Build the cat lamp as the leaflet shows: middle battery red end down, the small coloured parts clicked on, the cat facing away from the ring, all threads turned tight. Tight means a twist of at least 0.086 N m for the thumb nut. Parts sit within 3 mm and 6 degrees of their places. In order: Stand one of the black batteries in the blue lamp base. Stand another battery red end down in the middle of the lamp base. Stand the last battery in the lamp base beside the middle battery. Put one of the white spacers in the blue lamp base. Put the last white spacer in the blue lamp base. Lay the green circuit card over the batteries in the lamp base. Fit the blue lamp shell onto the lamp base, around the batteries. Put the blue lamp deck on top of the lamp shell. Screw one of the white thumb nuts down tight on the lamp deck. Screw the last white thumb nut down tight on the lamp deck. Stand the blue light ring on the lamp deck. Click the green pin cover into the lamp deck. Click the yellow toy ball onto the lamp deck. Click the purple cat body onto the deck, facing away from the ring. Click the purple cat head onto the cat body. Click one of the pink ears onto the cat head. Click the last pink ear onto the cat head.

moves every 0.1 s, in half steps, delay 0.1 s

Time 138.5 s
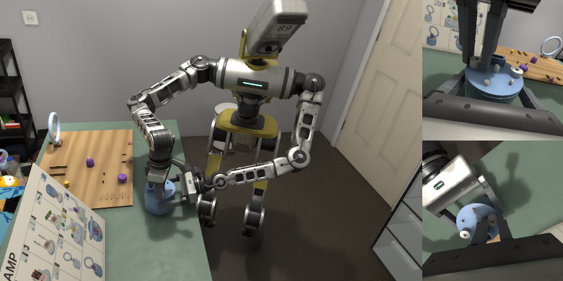C534 R472679433500600500478500402022e445635500 L468688442404521480480500598103e588659469

R499500498498594501500
R499500498498570501510
R499500498500538500506
R500500500500504500500
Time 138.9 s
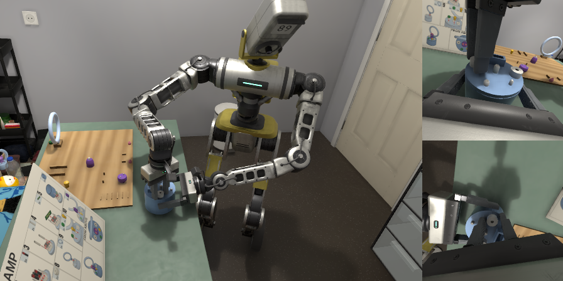C534 R471680433499600499425499434031e446637500 L468688442404521480480500598103e588660469

R500500500500454500500
R500500500500408500500
R500500500500390500500
R500500500500386500500
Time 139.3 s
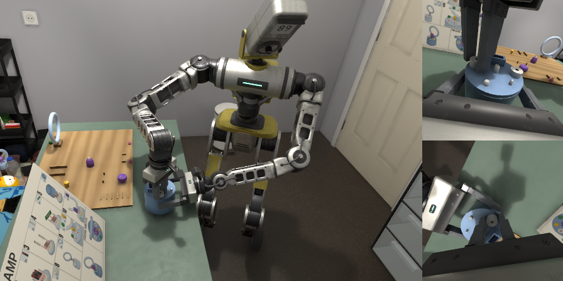C534 R471680433500600499460499408028e446636500 L468688442404521480480500598103e588660469

R500500500500386500500
R498498501501388502500
R499500503501386502500
R500500500500386500500
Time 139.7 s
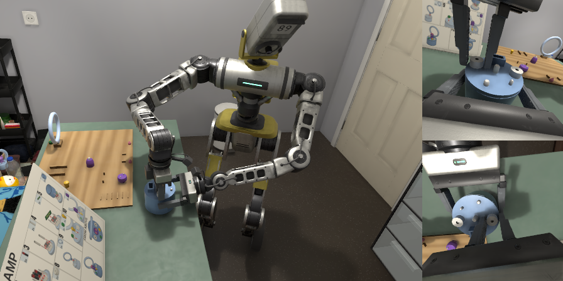C534 R471679433499600500544500410028e444633500 L468688442404521480480500598103e588660469

R500500500500386500500
R500500500500386500500
R500500500500388500500
R500500500500388500500
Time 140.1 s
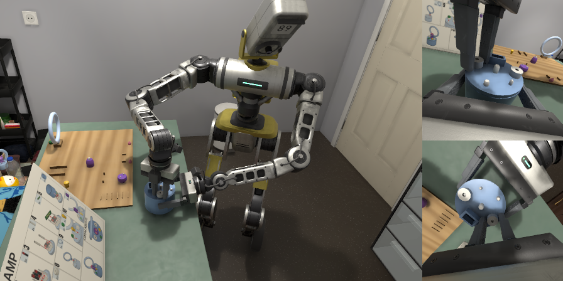C534 R471680433500600500597500476028e444631500 L468688442404521480480500598103e588660469

R500500500500386500500
R500500500501386502500
R500500500501388502500
R500500500500386500500
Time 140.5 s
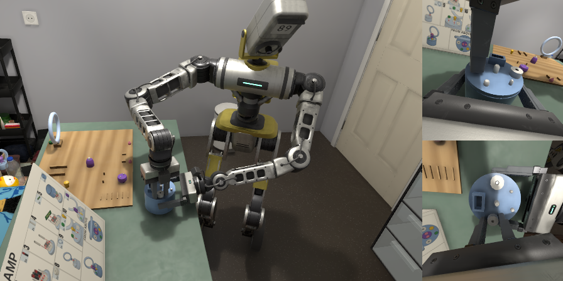C534 R471680433499600500582501558028e443629499 L468688442404521480480500598103e588660469

R500500500500386500500
R500500500500388500500
R500498500500388500500
R500500500500386500500
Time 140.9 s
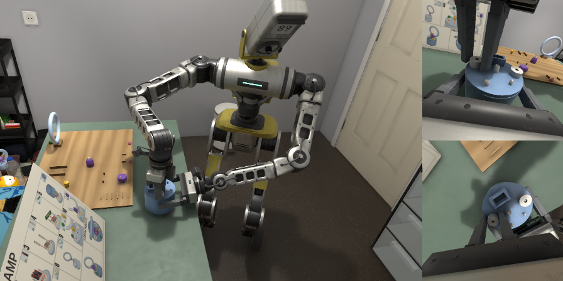C534 R471680433500600499509501600028e443627499 L468688442404521480480500598103e588660469

R500500500501386502500
R500500500501386502500
R500500500500386500500
R500500500500386500500
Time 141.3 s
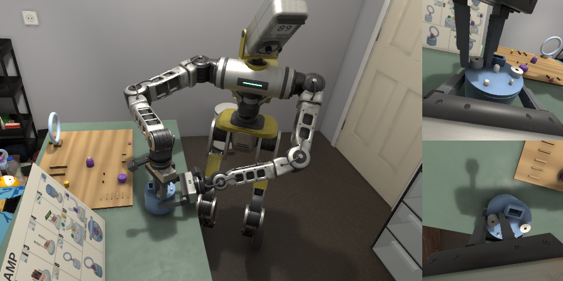C534 R471680433499600499430500571028e442626499 L468688442404521480480500598103e588660469

R500500500501388502500
R500500500501390502500
R500500500500408500500
R500500500500432500500
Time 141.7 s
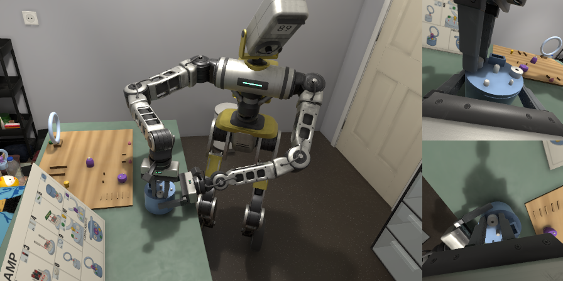C534 R471680433500600499400500496028e442624499 L468688442404521480480500598103e588660469

R500500500500462500500
hold
hold
R500500500500502500490
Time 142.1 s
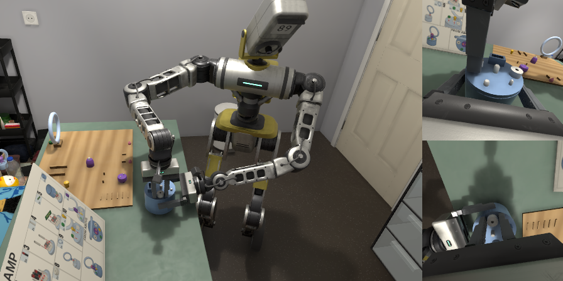C534 R471680433500600499404500472028e442624499 L468688442404521480480500598103e588660469

hold
hold
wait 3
R500500500500548500500
R500500500500596500500
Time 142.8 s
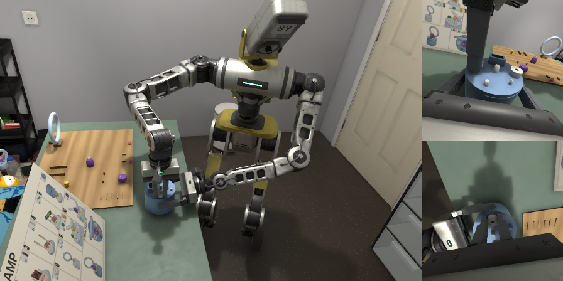C534 R471680433500600499404500473021e442624499 L468688442404521480480500598103e588660469

R500500500500610500500
R500500500499612498500
R500500500499614498500
R500500500499614498500
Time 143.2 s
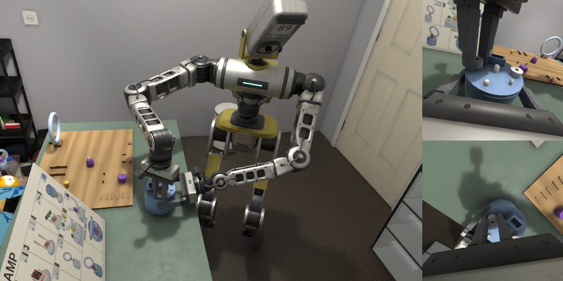C534 R471680433499600499413500549021e442625499 L468688442404521480480500598103e588660469

R500500500499612498500
R502500499499612498500
R502500499499614498500
R502498499499614498500
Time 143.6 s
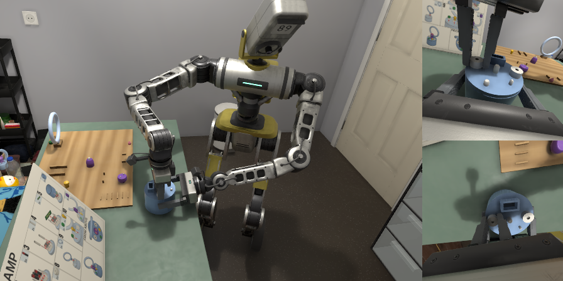C534 R471680433499600500480500598021e442627499 L468688442404521480480500598103e588660469

R502498499499614498500
R501498497497612499500
R501498497497612499500
R501498497497614499500
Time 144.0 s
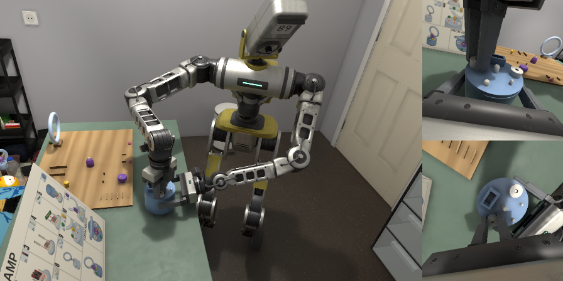C534 R471680433499600500562500579021e443628499 L468688442404521480480500598103e588660469

R501498497497614499500
R501498497497614499500
R501498497497614499500
R500498496497612499500
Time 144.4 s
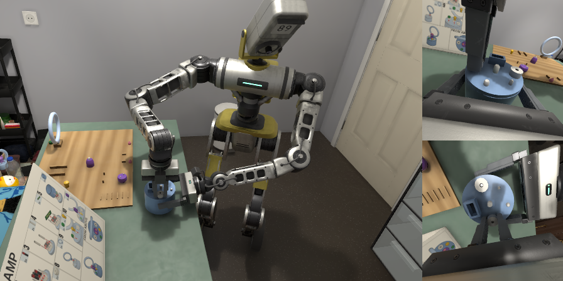C534 R471680434500600500600500504021e443630500 L468688442404521480480500598103e588660469

R500498496497612499500
R498498497498614501500
R498498497500614500500
R499498498499614498500
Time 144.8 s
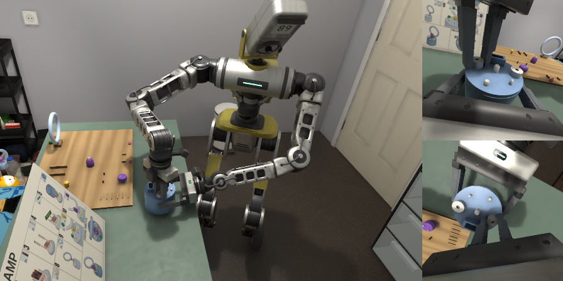C534 R472680433500600500568500427021e444632500 L468688442404521480480500598103e588660469

R499498498497614499500
R499498498498614501500
R499498498500614500500
R499498498500610500500
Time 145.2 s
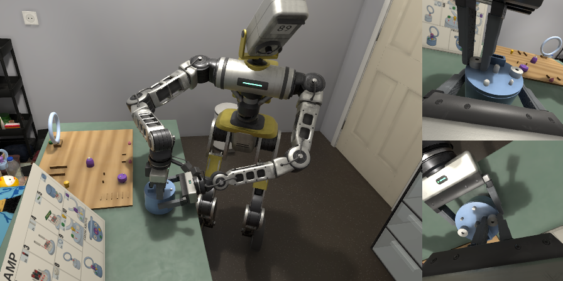C534 R472680433500600500488500401021e445635500 L468688442404521480480500598103e588660469

R497498499499592498500
R499498498497568499510
R500498500498538501507
hold
